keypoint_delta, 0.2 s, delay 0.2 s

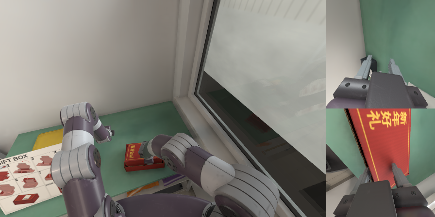R -81 764 365, -3 95 30, -9 -30 95, 63. L -378 739 533, -27 71 65, 8 69 -72, 50. Base. Camera 872, 0 69 72, 100 0 0

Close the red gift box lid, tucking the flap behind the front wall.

R502514491503503454500511499 L455526542430463505419452477 B500500500
